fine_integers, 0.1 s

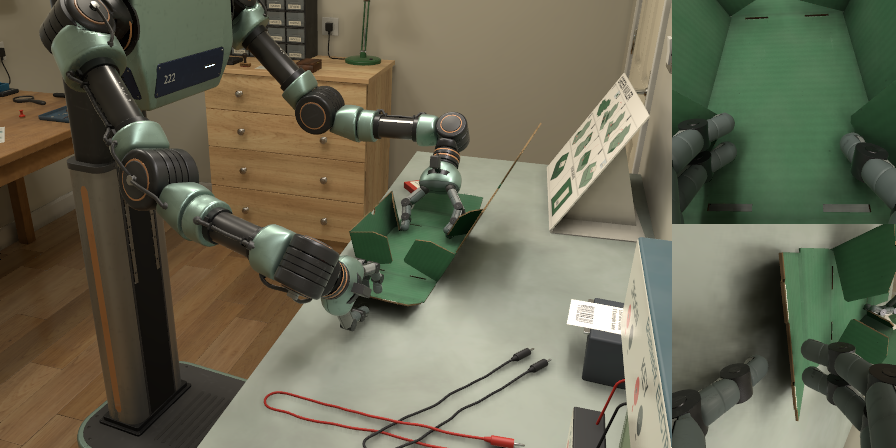R 612 -246 36, 6 79 -61, 5 61 79, 24, tips 0 -21 145, 12 21 146, -12 21 146. L 610 104 22, 3 -75 -66, -100 3 -9, 78, tips 0 51 145, 12 -44 147, -12 -43 146. Base. Camera 963 -1149 601, -37 83 -41, 91 41 0
61199,-24598,3638,1143,27883,13656,2425,0,-2055,14514,1151,2063,14620,-1152,2097,14647,61038,10416,2155,16747,-18007,8467,7782,0,5099,14516,1151,-4445,14692,-1152,-4341,14584,0,0,0

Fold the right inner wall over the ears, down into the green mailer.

61317,-21996,2426,788,28002,13721,1306,0,-1755,14514,1151,1663,14620,-1152,1597,14647,61062,10562,651,16932,-18035,8493,7438,0,4536,14577,1151,-4505,14693,-1151,-4605,14642,0,0,-2
